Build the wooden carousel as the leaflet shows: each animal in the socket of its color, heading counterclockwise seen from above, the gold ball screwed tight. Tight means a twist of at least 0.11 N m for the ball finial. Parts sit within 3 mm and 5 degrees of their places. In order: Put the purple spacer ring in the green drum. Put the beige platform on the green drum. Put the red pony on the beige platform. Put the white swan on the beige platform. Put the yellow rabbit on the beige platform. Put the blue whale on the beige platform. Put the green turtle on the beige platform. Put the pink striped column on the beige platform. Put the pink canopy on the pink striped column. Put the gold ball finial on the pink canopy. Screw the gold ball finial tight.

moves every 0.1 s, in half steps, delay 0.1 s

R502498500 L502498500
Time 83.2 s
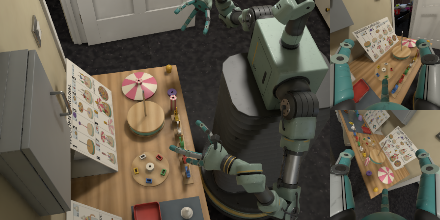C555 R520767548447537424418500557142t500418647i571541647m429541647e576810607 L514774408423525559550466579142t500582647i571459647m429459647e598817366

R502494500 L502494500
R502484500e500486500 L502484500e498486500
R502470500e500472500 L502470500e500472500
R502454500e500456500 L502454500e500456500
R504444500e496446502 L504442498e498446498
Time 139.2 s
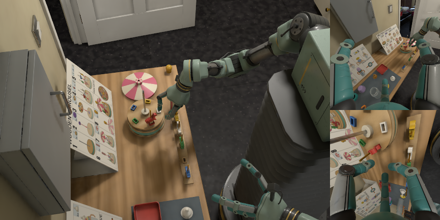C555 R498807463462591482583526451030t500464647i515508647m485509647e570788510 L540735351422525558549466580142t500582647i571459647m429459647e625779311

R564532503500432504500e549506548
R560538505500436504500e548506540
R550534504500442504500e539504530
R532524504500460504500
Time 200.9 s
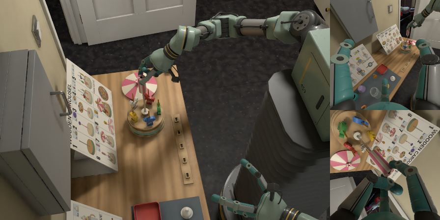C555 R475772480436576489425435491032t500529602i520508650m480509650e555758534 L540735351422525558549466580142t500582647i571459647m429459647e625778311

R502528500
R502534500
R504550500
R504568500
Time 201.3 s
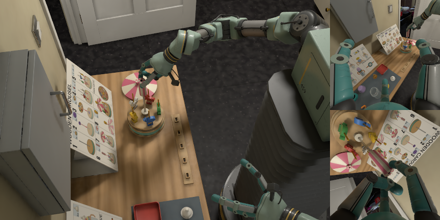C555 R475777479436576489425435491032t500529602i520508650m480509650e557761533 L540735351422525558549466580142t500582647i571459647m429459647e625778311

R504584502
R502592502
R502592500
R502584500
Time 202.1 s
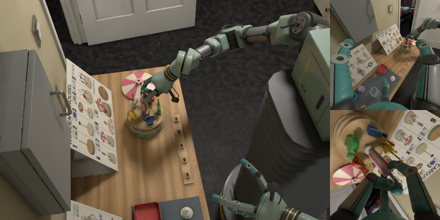C555 R475804480436576489425435491032t500529602i520507650m480508650e566772531 L540735351422525558549466580142t500582647i571459647m429459647e625778311

R502514500
R502506500
hold
hold
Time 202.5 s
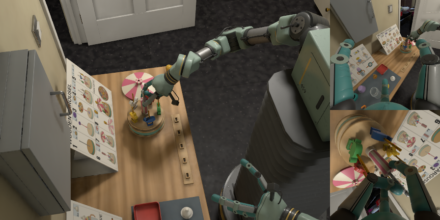C555 R475808480436576489425435491032t500529602i520507650m480508650e567774531 L540735351422525558549466580142t500582647i571459647m429459647e625778311

Ri509505500m491505500
hold
Ri508505499m492505499
Ri508506499m492506499
Ri506506498m494505498
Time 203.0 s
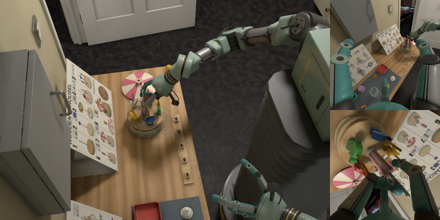C555 R475808479436576489425435491043t500529602i527511649m472513649e567774530 L540735351422525558549466580142t500582647i571459647m429459647e625778311

Rm496504498
Ri501503499m499502499
Ri500502499m500502499
hold
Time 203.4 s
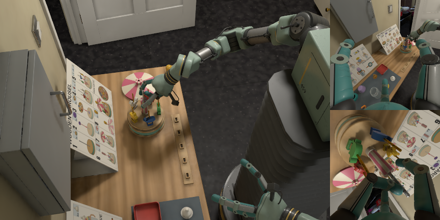C555 R475808479436576489425435491053t500529602i532518647m468518647e567774530 L540735351422525558549466580142t500582647i571459647m429459647e625778311

hold
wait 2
R522474504
R541452515498502498500
R544442543500506498500
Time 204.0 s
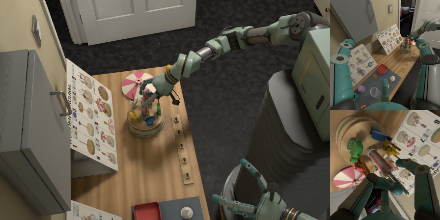C555 R477806480436576489425435491053t500529602i532518647m468519647e567773531 L540735351422525558549466580142t500582647i571459647m429459647e625778311

R530450576500512500500
R507474601502518502500
R491498616500520502500
R481528617502522502500
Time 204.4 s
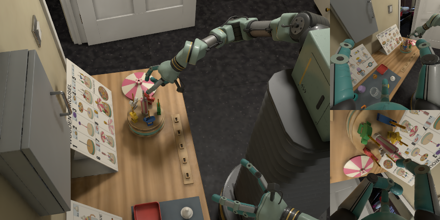C555 R481799493435576494424435496053t500529602i532518647m468519647e572768540 L541735351422525558549466580142t500582647i571459647m429459647e625778311

R479548612502524504500
R481568600504524504500
R484578593504524504500
R487580583502522504500
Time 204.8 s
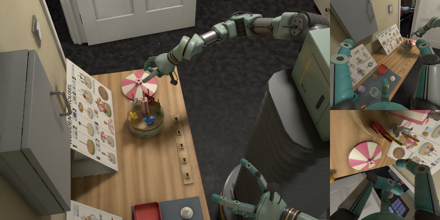C555 R477808512433574503426433506053t500529602i532518647m468519647e577767545 L540735351422525558549466580142t500582647i571459647m429459647e625778311

R488574573502520504500
R492562557502516502500
R493548544502512502500
R497526526502508500500
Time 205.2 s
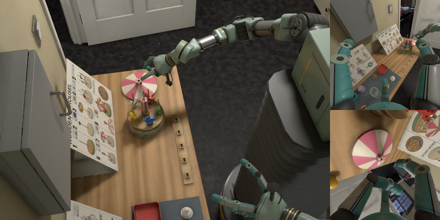C555 R475821524433573512428432514053t500529602i532518647m468519647e580771543 L540735351422525558549466580142t500582647i571459647m429459647e625778311

R501510510
hold
hold
hold
R490526501
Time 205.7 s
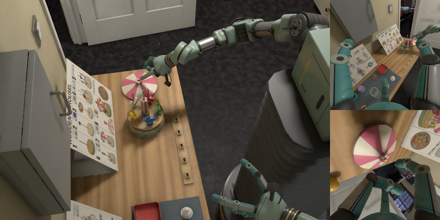C555 R474823527433573514428432515053t500529602i532518647m468519647e580772542 L540735351422525558549466580142t500582647i571459647m429459647e625778311

R480552502500500502500
R474566501
R474558501
R475544503
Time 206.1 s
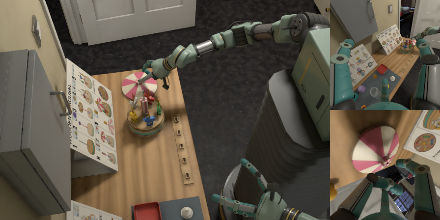C555 R472831527433573514429432515053t500529602i532518647m468519647e578775538 L540735351422525558549466580142t500582647i571459647m429459647e625778311

R479534504
R486518502
R494506501
hold
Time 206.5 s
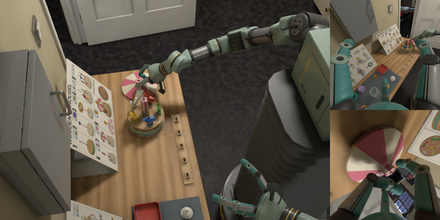C555 R467838528433573514429431515053t500529602i532518647m468519647e574776533 L540735351422525558549466580142t500582647i571459647m429459647e625778311

hold
Ri491495500m509494500
Ri493496502m507496502
Ri493496502m507496502
Ri493496501m507496501
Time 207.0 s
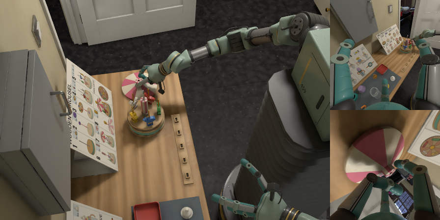C555 R467838528433573514429431515045t500529602i527515647m473516647e573776533 L540735351422525558549466580142t500582647i571459647m429459647e625778311

Ri491495500m509495500
Ri490495499m510494499
Ri489495498m510494498
Ri488495497m512494497
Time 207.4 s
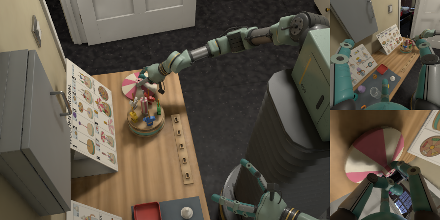C555 R467838527433573514429431515036t500529602i521511649m478512649e573776533 L540735351422525558549466580142t500582647i571459647m429459647e625778311

Ri488495497m512495497
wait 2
Ri488497496
hold
R504496500
R504468496
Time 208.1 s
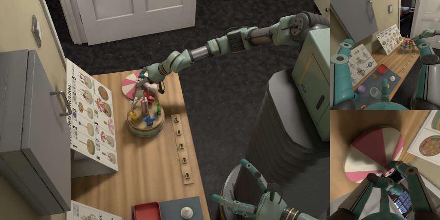C555 R467837527433573514429431515034t500529602i521510650m479510650e573776533 L540735351422525558549466580142t500582647i571459647m429459647e625778311

R505432494500498500500
R504392486500496500500
R506370481500494500500
R507362473500492500500
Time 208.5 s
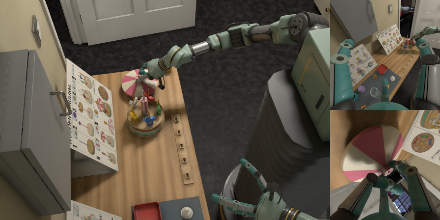C555 R467826526433573513429432514033t500529602i521508650m478508650e574774536 L540735351422525558549466580142t500582647i571459647m429459647e625778311

R507360473500492500500
R505360472500492500500
R505360472500494500500
R506362464500492500500
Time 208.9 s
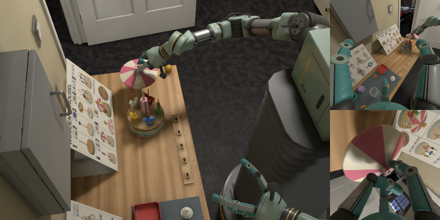C555 R468803521432573510428432511033t500529602i521508650m479507650e573767543 L540735351422525558549466580142t500582647i571459647m429459647e625778311

R511368453500492500500
R516384431500490500500
R518406409500492500500
R521440388500492500500
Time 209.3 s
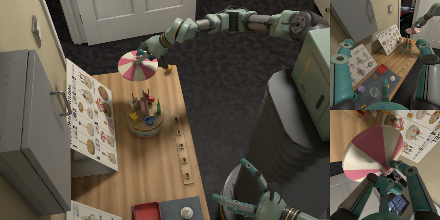C555 R470781512432573507428431507033t500529602i521508650m479507650e568760544 L540735351422525558549466580142t500582647i571459647m429459647e625778311

R524468376500492500500
R524492374500492500500
R523502382500494500500
R519504403500494500500
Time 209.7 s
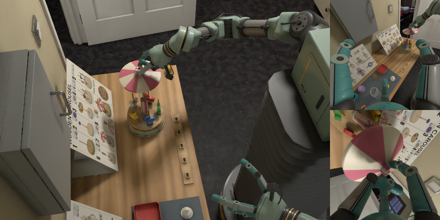C555 R473776491432573504427432504033t500529602i521508650m479507650e560761536 L540735351422525558549466580142t500582647i571459647m429459647e625778311

R516502427
R511500459
hold
hold
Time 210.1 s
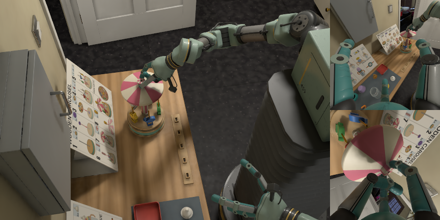C555 R475777479432573502427432502033t500529602i521508650m479507650e556765527 L540735351422525558549466580142t500582647i571459647m429459647e625778311

R502496500
hold
R504498500
R504502500502500502500
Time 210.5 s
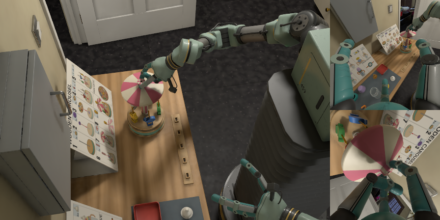C555 R475777479432573502427432502033t500529602i521508650m479507650e555765527 L540735351422525558549466580142t500582647i571459647m429459647e625778311

R506506501504500504500
R506510501
R506512501
R504512500
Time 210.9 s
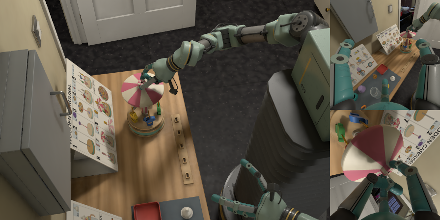C555 R476779479431572503428430501033t500529602i521508650m479507650e556766527 L540735351422525558549466580142t500582647i571459647m429459647e625778311

R502510500
hold
hold
hold
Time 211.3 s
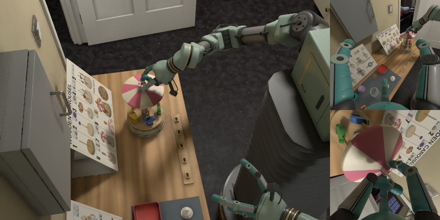C555 R476781479430572503428430501033t500529602i521508650m479507650e557767527 L540735351422525558549466580142t500582647i571459647m429459647e625778311

hold
R504514500
R504530502
R504546502
R502548500
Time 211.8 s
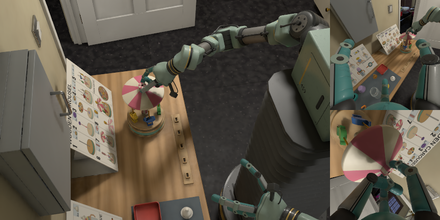C555 R476785479431572503428431501033t500529602i521508650m479507650e558768527 L540735351422525558549466580142t500582647i571459647m429459647e625778311

R502542500
R504534500
R504524500
R504520500
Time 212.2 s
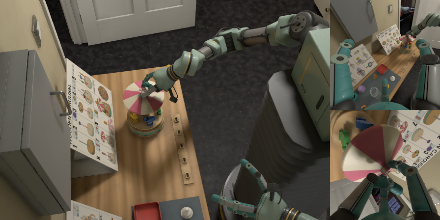C555 R476792479431572503428430501033t500529602i521508650m479507650e561771527 L540735351422525558549466580142t500582647i571459647m429459647e625778311

hold
hold
hold
hold
Ri509505500m490506500
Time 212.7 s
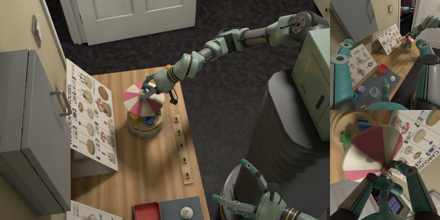C555 R476795479430572503428430501033t500529602i521508650m479507650e562772527 L540735351422525558549466580142t500582647i571459647m429459647e625778311

hold
Ri508505499
R502498502502500500500i508506499m492506499
Ri506506498m496505498
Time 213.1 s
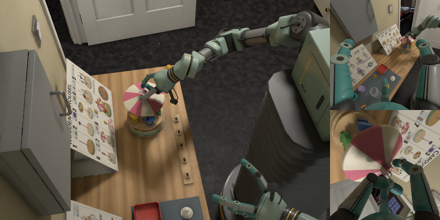C555 R476794479430572503428430501046t500529602i529513649m469513650e562772527 L540735351422525558549466580142t500582647i571459647m429459647e625778311

Ri503505498m499504497
R502498500m500503498
Ri500501499
R502498500
hold
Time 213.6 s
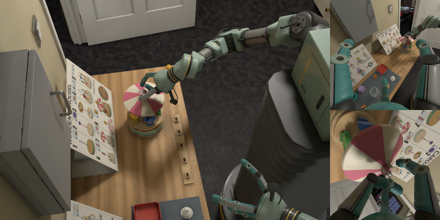C555 R476795479430572504428430500053t500529602i532518647m467518647e562772527 L540735351422525558549466580142t500582647i571459647m429459647e625778311

hold
R524474501t500489518i491495499m510495499
R546454503500498498500t500454541i495497500m506497500e502486520
R558452521505486491500t500449538
R552468540512474479500t500461522
R538494561519462470500t500478507
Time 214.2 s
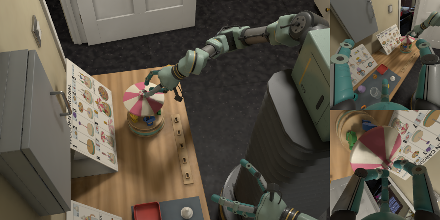C555 R481789479431573503427431499031t500492639i527515647m473515647e563770530 L540735351422525558549466580142t500582647i571459647m429459647e625778311

R526512571524454464500
R520524577524450462500t500494501
R518526576526448463500m500500499
R516526576524450462500
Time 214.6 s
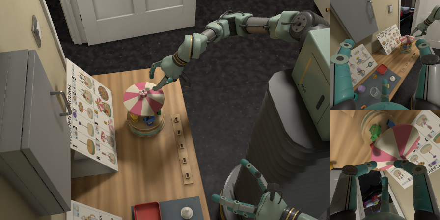C555 R487791490446584498420448471046t500470647i527516647m473515647e565760542 L540735351422525558549466580142t500582647i571459647m429459647e625778311

R516528574526450463500
R516528574526450463500
R518528574526448463500
R516528572526450463500
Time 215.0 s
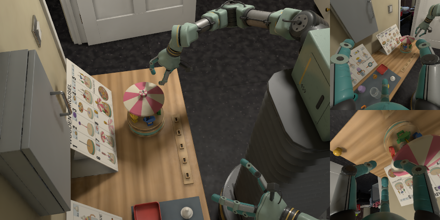C555 R490797503467595498424473441046t500469647i527516647m473515646e565753547 L540735351422525558549466580142t500582647i571459647m429459647e625778311

R516528570526450463500
R515530566526450463500e472500477
R513530562526448463500
R514534558528448463500
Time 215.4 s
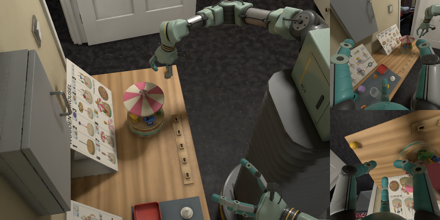C555 R493802516489599507443499418046t500469647i527516647m473515646e562750546 L540735351422525558549466580142t500582647i571459647m429459647e625778311

R514534558530450467500
R517542560535450478500
R519550564540450488500
R521558563543448497500
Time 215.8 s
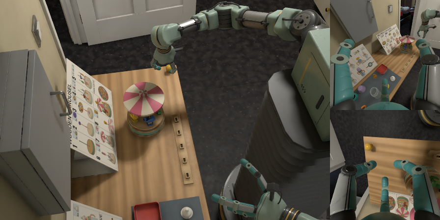C555 R496809527504597523472523407046t500469647i527516647m473515646e558751542 L540735351422525558549466580142t500582647i571459647m429459647e625778311

R520560559542446501500
R518562552542446501500
R517562548542448501500
R515556542538452500500
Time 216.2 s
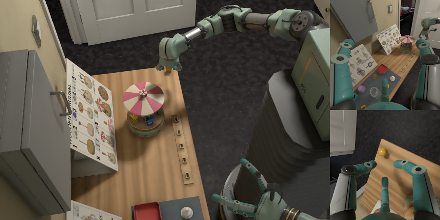C555 R499819538495588546502546411046t500469647i527516647m473515646e564757543 L540735351422525558549466580142t500582647i571459647m429459647e625778311

R514548536534458502500
R511528523522472502500
R507514511
hold
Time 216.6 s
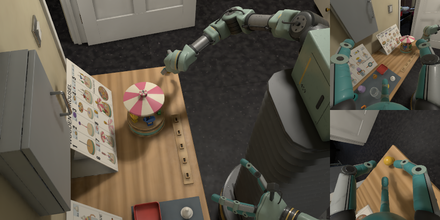C555 R501828545481577561523563426046t500469647i527516647m473515646e569760545 L540735351422525558549466580142t500582647i571459647m429459647e625778311

R502498498500500500500
hold
hold
R499520510
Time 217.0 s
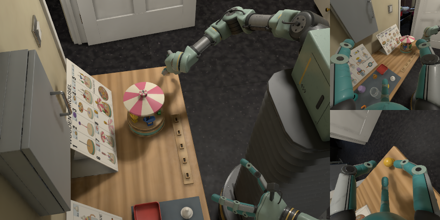C555 R501828545480576561524565428046t500469647i527516647m473515646e569761545 L540735351422525558549466580142t500582647i571459647m429459647e625778311

R498544520
R497556526
R495550524
R496538522
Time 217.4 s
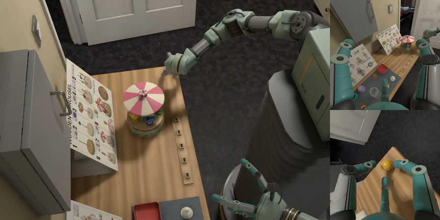C555 R500835549480577561524564427046t500469647i527516647m473515646e569762543 L540735351422525558549466580142t500582647i571459647m429459647e625778311

R496528518
R498514514
hold
hold
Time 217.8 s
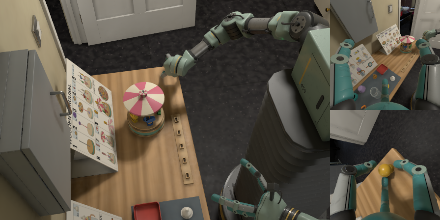C555 R499840551480576561524564427046t500469647i527516647m473515646e569764541 L540735351422525558549466580142t500582647i571459647m429459647e625778311

R502498500
hold
Rt500504500i496498500m503498501
Rt500505500i495497500
Rt500505500i495497500m504498500
Rt500505500i495497500m505497500
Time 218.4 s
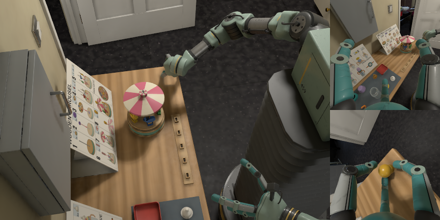C555 R499841552480576561524564427041t500472647i525514647m475514647e569764541 L540735351422525558549466580142t500582647i571459647m429459647e625778311

Rt500505500i495497500m505497500
Rt500505500i495497500m505497500
Rt500505500i495497500m505497500
Rt500501500i498499499m502499499
